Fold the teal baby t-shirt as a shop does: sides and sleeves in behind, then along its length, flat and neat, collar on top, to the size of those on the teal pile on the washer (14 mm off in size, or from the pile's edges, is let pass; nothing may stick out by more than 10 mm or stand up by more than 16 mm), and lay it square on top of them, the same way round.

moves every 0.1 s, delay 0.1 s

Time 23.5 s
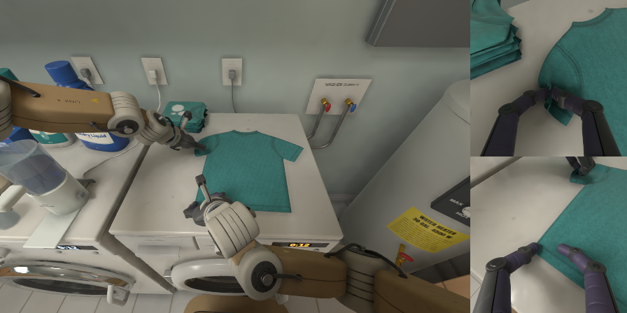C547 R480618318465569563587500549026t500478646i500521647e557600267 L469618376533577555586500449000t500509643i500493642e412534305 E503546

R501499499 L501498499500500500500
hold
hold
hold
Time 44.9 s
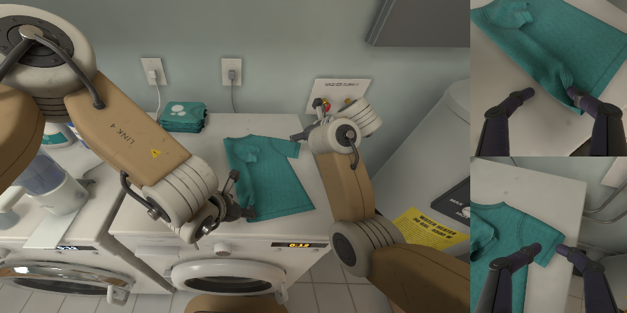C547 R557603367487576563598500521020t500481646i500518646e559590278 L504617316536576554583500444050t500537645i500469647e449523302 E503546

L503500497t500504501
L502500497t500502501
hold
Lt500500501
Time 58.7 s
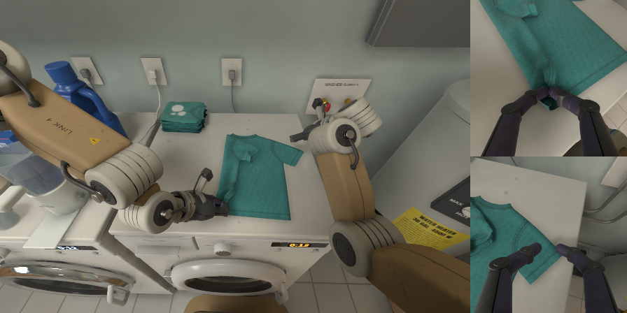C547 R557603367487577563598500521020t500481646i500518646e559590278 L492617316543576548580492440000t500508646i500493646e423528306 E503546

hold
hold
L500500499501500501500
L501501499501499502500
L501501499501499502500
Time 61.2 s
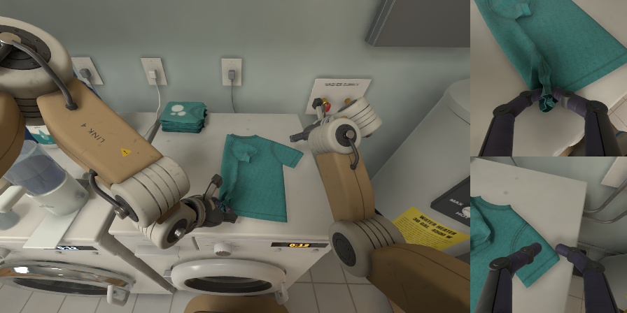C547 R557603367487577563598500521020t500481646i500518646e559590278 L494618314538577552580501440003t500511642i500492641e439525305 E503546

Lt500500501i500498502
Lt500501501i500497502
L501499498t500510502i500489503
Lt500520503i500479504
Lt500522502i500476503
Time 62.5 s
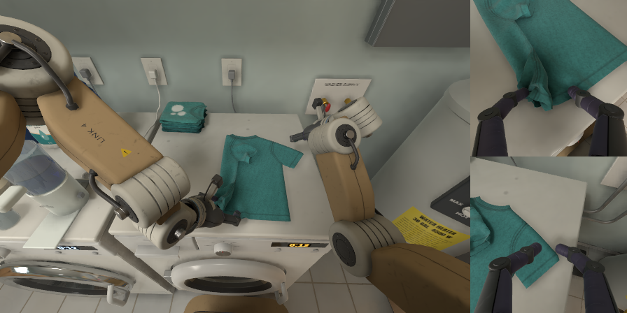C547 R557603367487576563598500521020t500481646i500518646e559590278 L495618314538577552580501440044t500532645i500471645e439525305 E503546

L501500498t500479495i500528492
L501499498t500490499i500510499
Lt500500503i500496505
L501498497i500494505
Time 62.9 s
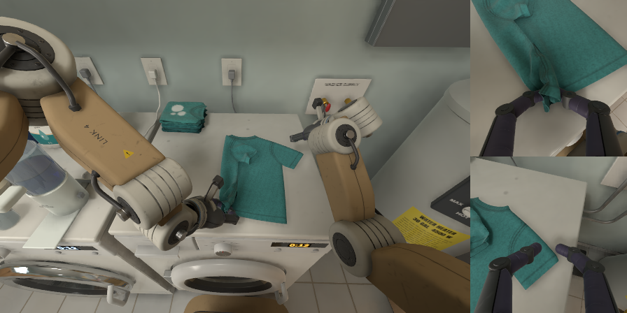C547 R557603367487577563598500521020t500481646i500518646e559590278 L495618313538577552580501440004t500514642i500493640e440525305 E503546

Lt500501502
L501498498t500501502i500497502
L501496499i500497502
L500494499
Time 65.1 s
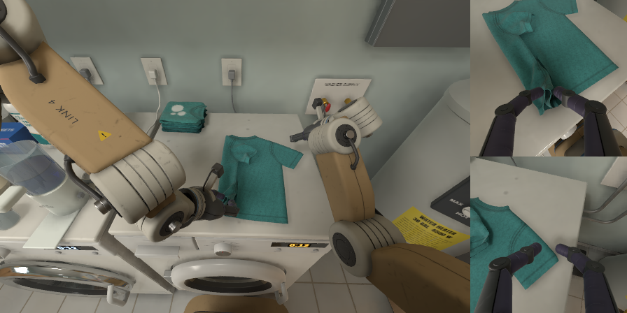C547 R557603367487576563598500521020t500481646i500518646e559590278 L496608314538577552580501440014t500516646i500485646e439516302 E503546

L501501502t500493498i500511496
L501501502t500485494i500522490
L501500501t500481491i500527486
Lt500487494i500518491
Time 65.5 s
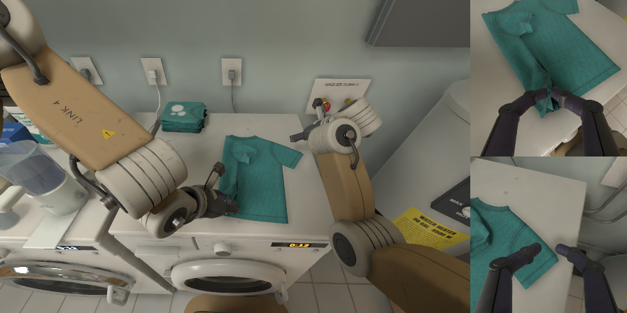C547 R557603367487577563598500521020t500481646i500518646e559590278 L496609315538577552580501440000t500509644i500494643e438517303 E503546

Lt500490496i500514494
Lt500489495i500516493
Lt500481490i500527484
Lt500478487i500530480
Lt500477487i500530480
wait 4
L499495498500498500500
L499491498500497499500
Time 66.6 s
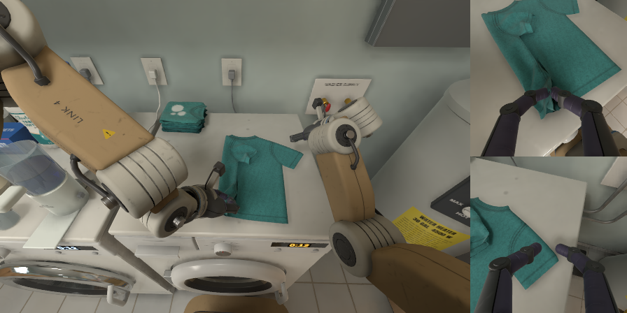C547 R557603367487576563598500521020t500481646i500518646e559590278 L496609315538577552580501440000t500509644i500494643e438517303 E503546

L499489498501496499500
L498489498501496500500
L498490497500496500500
L499490497500495500500
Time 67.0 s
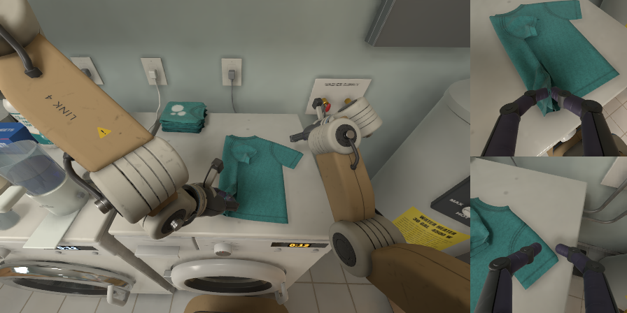C547 R557603367487576563598500521020t500481646i500518646e559590278 L495606315536576554583500445000t500509644i500494643e441513301 E503546

L499490497500495500500
L498489498500496500500
L498489498500496500500
L498490498500496500500
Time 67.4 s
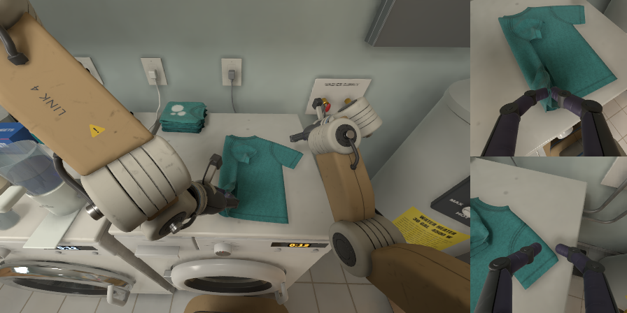C547 R557603367487576563598500521020t500481646i500518646e559590278 L495601314532576556587500451000t500509644i500494643e445508298 E503546

L499494498
L500497498
hold
hold
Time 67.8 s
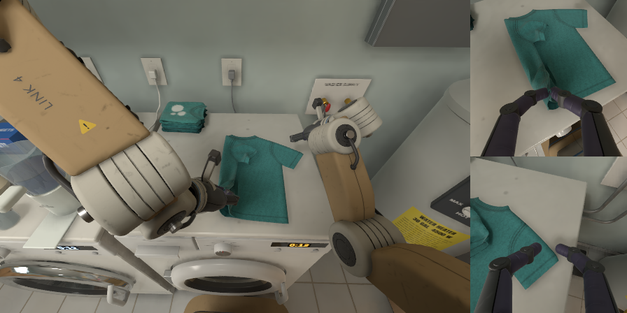C547 R557603367487576563598500521020t500481646i500518646e559590278 L494600314530576557588500453000t500509644i500494643e445506297 E503546

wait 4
L494501498
L488504498
L487506498
L489506497
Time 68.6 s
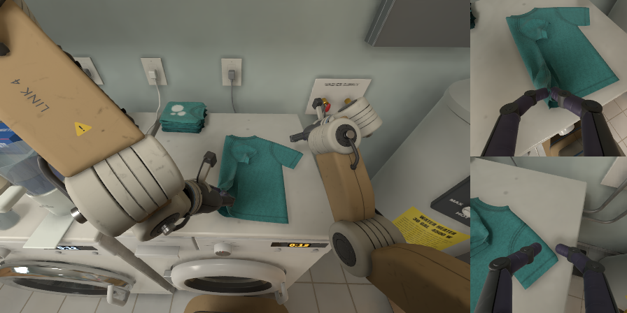C547 R557603367487576563598500521020t500481646i500518646e559590278 L491601314531576557588500453000t500509644i500494643e444507297 E503546

L493506497
L495506497e502504501
L498507496500500502500e506504501
L501507495500501503500e508505501
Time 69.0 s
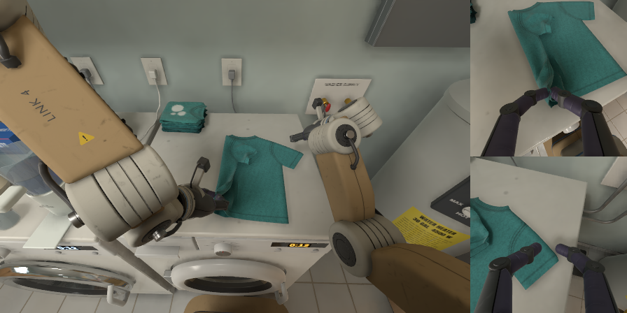C547 R557603367487577563598500521020t500481646i500518646e559590278 L489604313530576557588500453000t500509644i500494643e444509298 E503546

L504507495500502504500
L505507495500502504500
L505506495500502504500
L505506496501502504500
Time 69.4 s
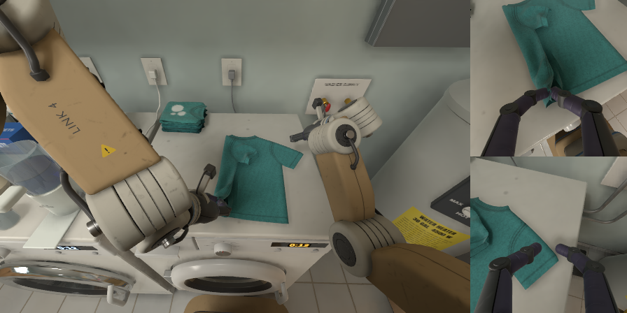C547 R557603367487577563598500521020t500481646i500518646e559590278 L490608312527578556587506450000t500509644i500494644e450511298 E503546

L507506496501502504500
L508506496500502504500
L507505496500502503500
L506505496500502503500
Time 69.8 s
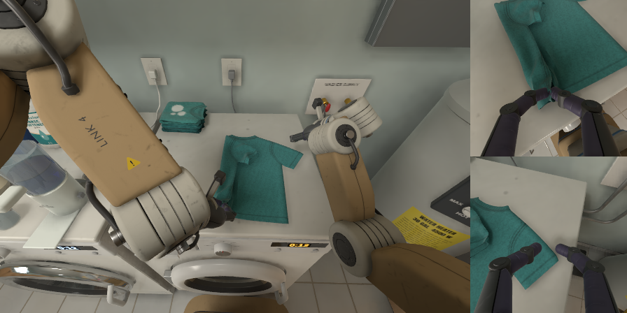C547 R557603367487577563598500521020t500481646i500518646e559590278 L493611311524579556585511448000t500509644i500494644e456513297 E503546

L505505497500501503500
L505505497500501503500
L505505497500502503500
L504504497500502503500e502510503
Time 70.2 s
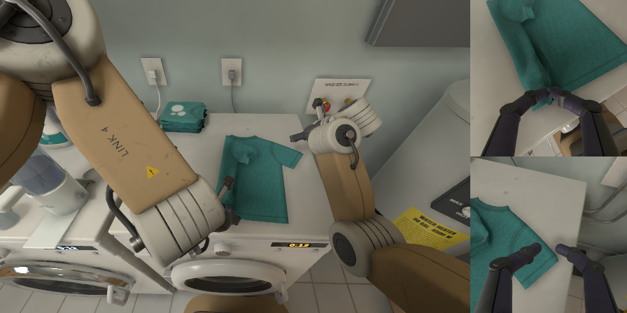C547 R557603367487576563598500521020t500481646i500518646e559590278 L495613310522580555583514446000t500509644i500494644e458515296 E503546

L504504498500501503500e500512505
L503503498500501502500i500531480e498511505
L501502498e498506503
L500500499e498505502
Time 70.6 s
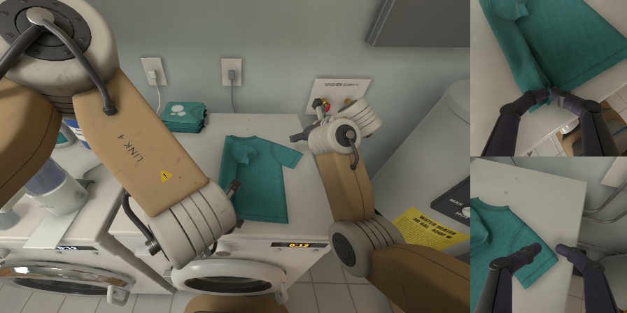C547 R557604367487577563598500521020t500481646i500518646e559590278 L497615309520581555581517445000t500509644i500494643e460519297 E503546

hold
hold
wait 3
L498499499
hold
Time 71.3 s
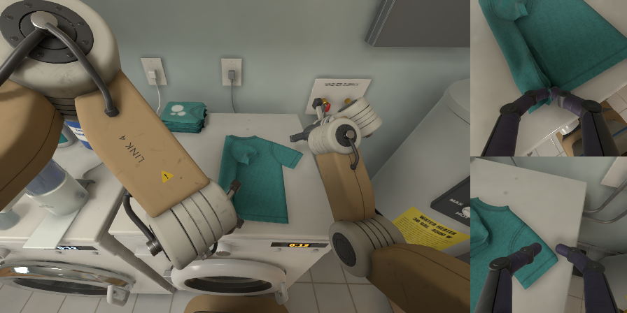C547 R557603367487576563598500521020t500481646i500518646e559590278 L497615310520581555582517445000t500509644i500494643e460519298 E503546

hold
hold
L501498497500500499500t500481489i500527483
L502498496500501497500t500494496i500511494
L502498496500501496500t500509501i500491502
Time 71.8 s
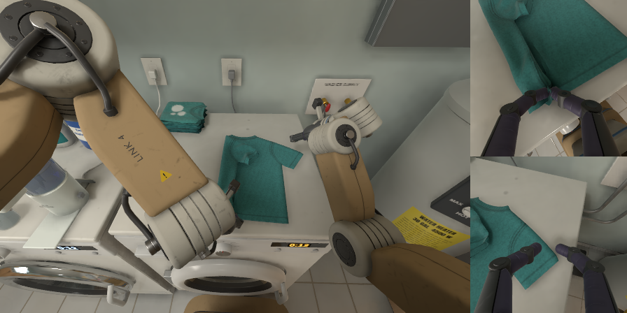C547 R557603367487576563598500521020t500481646i500518646e559590278 L497615309521581555582516445000t500509644i500494644e459519298 E503546

L502499497500501495500t500514502i500483503
L502499497500501495500t500515502i500480503
L501499497500502495500t500508501i500488502
L501498496500502495500t500502501i500496501
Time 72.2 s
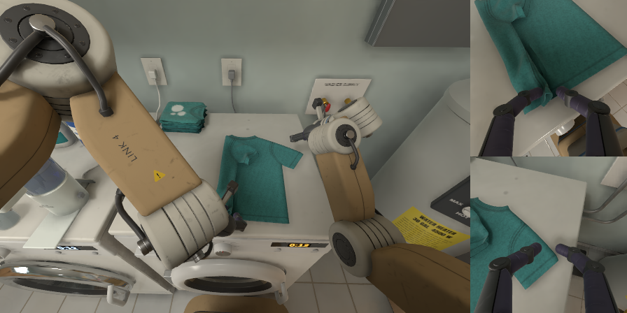C547 R557603367487576563598500521020t500481646i500518646e559590278 L498615308528579554582510443029t500524646i500478646e457521299 E503546

L501498496499501496500t500499500
L502498496499501496500i500501500
L502498497500501495500
L500498497500501495500
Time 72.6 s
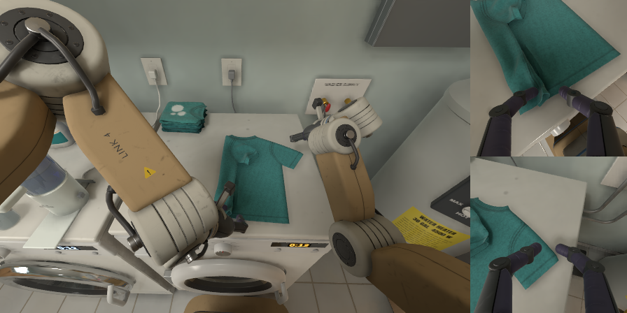C547 R557603367487576563598500521020t500481646i500518646e559590278 L499615307533578553581505442030t500524646i500476647e454521300 E503546

L500498497500501496500
hold
L500499498
hold
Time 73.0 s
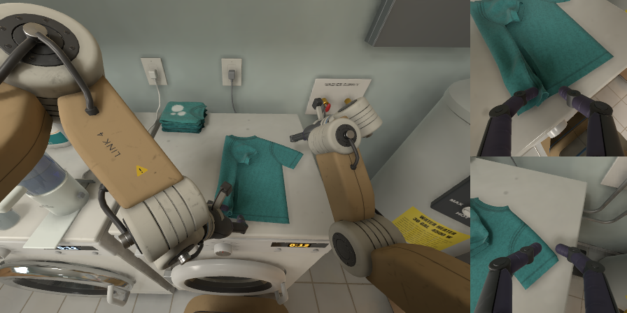C547 R557603367487576563598500521020t500481646i500518646e559590278 L499615307538576552580501441030t500523646i500477647e452523302 E503546

hold
hold
hold
L500499498
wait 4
Re500504496
Re502507494
Re501507493
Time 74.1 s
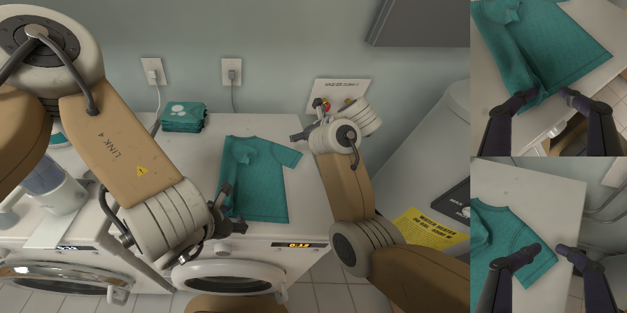C547 R557604367487577563598500521020t500481646i500518646e560592277 L500615307538576552580501441030t500523646i500477647e452523302 E503546

hold
Rt500499500i500501500e499505494
R499500498 L500496498
R499503497 L500492498
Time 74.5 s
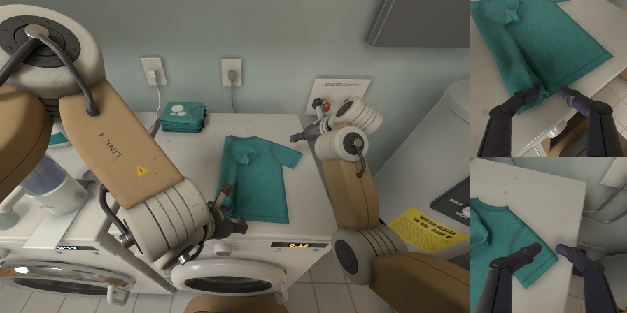C547 R557603367487577563598500521020t500481646i500518646e561594275 L500615307538576552580501441030t500523646i500477647e452523302 E503546

R499503497 L500489498
R499504496 L499489498
R500504496500501500500 L499489498
R500504497 L499489499
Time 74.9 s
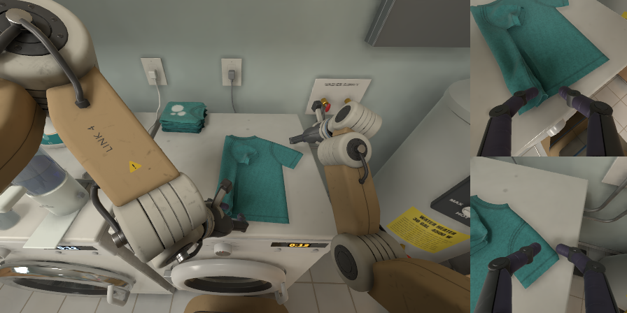C547 R556606366487577563598500521022t500481646i500519646e560596273 L500611307538576552580501441030t500523646i500477647e451519301 E503546

R500504497 L500488500500502499500
R499504497 L500488500501503499500
R499504497 L500489500501504499500
R499504497500501500500 L501490501501504499500
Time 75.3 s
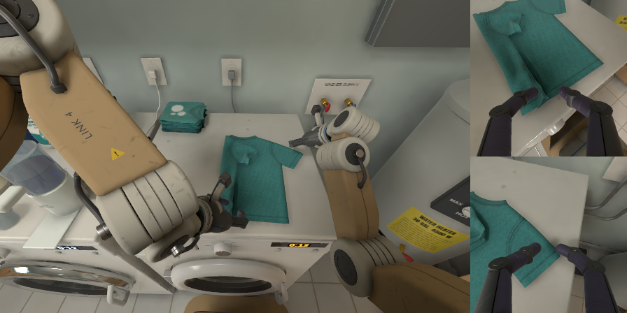C547 R557608365487577563598500520022t500481646i500519646e560596272 L500607307539576552579501439030t500523646i500477647e448516301 E503546

R500504497 L502489502501504498500
R500504497 L502489503501505498500
R500504496 L502489504501505499500
R499504496501501500500 L503489504501504499500
